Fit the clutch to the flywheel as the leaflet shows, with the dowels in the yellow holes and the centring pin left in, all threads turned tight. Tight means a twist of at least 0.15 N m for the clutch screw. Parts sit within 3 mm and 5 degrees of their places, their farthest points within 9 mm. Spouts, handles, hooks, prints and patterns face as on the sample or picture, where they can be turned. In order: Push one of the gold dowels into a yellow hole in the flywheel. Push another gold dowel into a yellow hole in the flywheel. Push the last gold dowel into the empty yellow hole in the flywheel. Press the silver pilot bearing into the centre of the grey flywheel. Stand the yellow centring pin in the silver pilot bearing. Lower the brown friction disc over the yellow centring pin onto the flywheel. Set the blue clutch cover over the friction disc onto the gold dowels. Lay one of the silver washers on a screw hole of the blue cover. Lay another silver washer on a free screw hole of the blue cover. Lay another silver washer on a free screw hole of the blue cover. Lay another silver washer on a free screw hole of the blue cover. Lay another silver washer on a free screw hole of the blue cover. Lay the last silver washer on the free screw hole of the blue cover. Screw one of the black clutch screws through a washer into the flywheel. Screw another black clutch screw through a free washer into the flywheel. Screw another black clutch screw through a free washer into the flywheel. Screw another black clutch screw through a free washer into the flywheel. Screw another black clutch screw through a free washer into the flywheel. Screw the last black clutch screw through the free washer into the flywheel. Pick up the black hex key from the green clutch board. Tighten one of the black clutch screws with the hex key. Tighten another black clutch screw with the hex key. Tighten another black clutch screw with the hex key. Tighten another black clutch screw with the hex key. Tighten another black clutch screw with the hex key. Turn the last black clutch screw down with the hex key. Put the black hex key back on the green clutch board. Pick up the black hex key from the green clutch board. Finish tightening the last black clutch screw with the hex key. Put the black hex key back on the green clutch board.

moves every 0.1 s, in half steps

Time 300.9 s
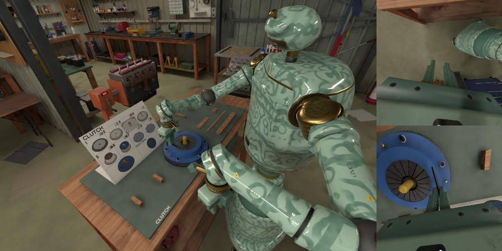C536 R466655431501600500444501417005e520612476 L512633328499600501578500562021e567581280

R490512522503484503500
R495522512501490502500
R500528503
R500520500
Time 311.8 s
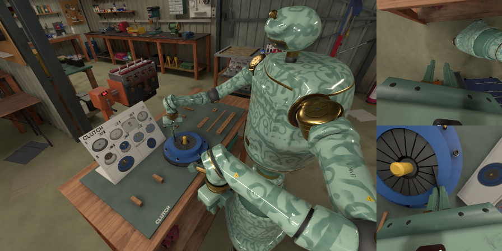C536 R467665460496600491401495487005e531621499 L512633328499600501578500562021e567581280

R494500500500522500500
hold
hold
R496500501500516500500
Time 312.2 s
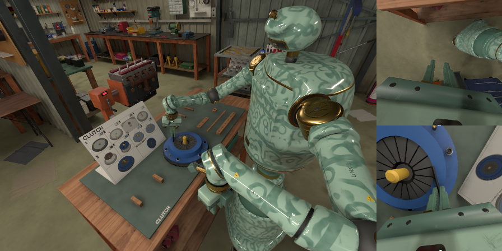C536 R466665460495600492400495496005e531621498 L512633328499600501578500562021e567581280

R491500502500532500500
R488500502500538500500
R490500503500538500500e498502488
R490500503500538500500
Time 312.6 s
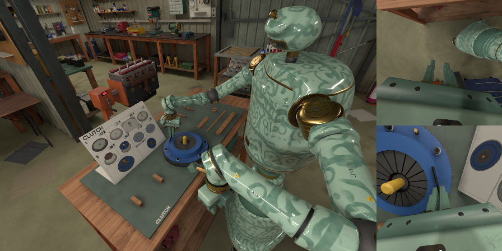C536 R464665460493600493403495523005e530621497 L512633328499600501578500562021e567581280

R491500505500536500500
R495498504500522500500
hold
hold
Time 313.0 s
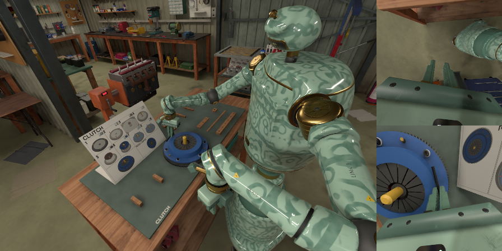C536 R462665461492600494408495540005e530621496 L512633328499600501578500562021e567581280

R497500503501516502500
R494500505501532502500
R492500506500536500500
R494500508500538500500
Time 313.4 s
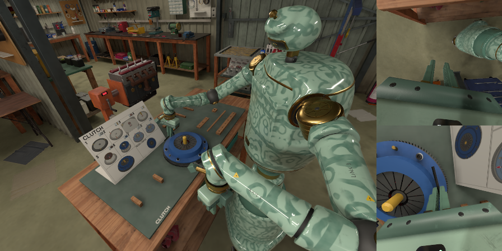C536 R461665461491599496417494556005e530621495 L512633328499600501578500562021e567581280

R494500508500538500500
R494500508500534500500
R497500505500522500500
hold
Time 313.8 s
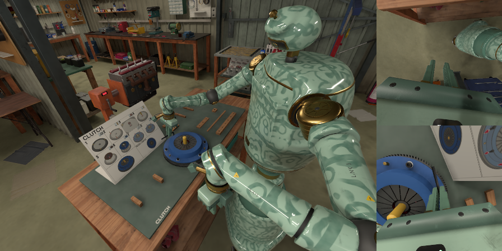C536 R459665463489599498433494574005e529620494 L512633328499600501578500562021e567581280

hold
R500500506500516500500
R496500508500532500500
R496500511502538499500
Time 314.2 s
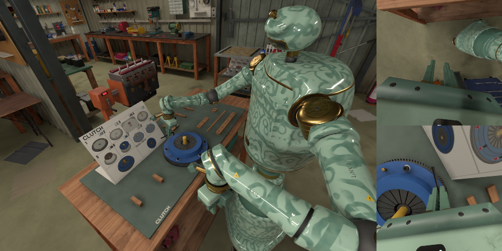C536 R458665464489599500443494582005e529620494 L512633328499600501578500562021e567581280

R496500511502540499500
R498500513500538500500
R499500511500536500500
R501500507500522500500
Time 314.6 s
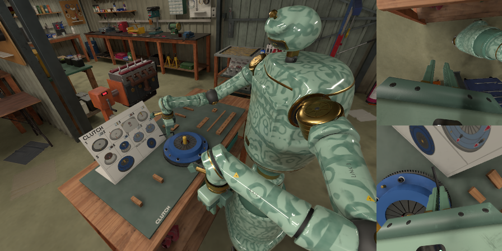C536 R457665466489599503469494595005e528620493 L512633328499600501578500562021e567581280

hold
hold
R502500506502516499500
R501500510500532497500
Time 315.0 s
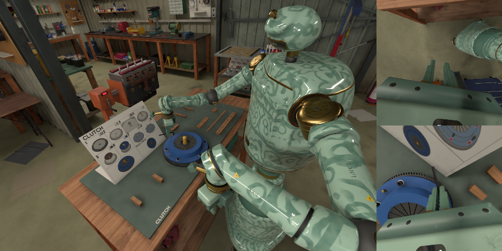C536 R457665466489599503473494596005e528620493 L512633328499600501578500562021e567581280

R500500513499538498500
R502500512500536500500
R504500507502522499500
R503500503
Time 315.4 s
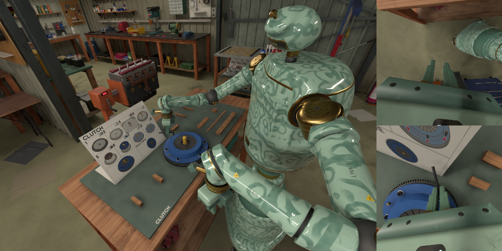C536 R457665469490599506499494600005e528620492 L512633328499600501578500562021e567581280

hold
R503498500500500500500
hold
hold
